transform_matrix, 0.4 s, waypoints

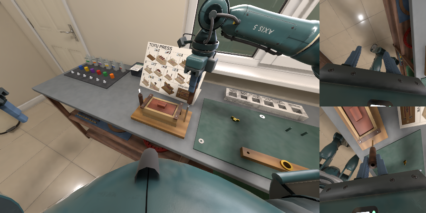R 426 -158 241, -2 -1 -100, 73 -69 -1, 20. L 328 429 218, -1 -1 -100, 42 -91 0, 60. Base. Camera 109 -6 478, 69 -6 -72, -8 -100 0
right matrix: 0.688 0.726 -0.016 0.426 0.726 -0.688 -0.005 -0.158 -0.015 -0.008 -1.000 0.241; gripper: 0.020
left matrix: 0.905 0.424 -0.005 0.328 0.424 -0.905 -0.007 0.429 -0.008 0.004 -1.000 0.218; gripper: 0.060
base: 0.000 0.000 0.000

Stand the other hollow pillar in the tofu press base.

right matrix: 0.688 0.726 -0.016 0.426 0.726 -0.688 -0.005 -0.159 -0.015 -0.008 -1.000 0.231; gripper: 0.000
left matrix: 0.906 0.424 -0.005 0.328 0.424 -0.906 -0.007 0.429 -0.008 0.004 -1.000 0.218
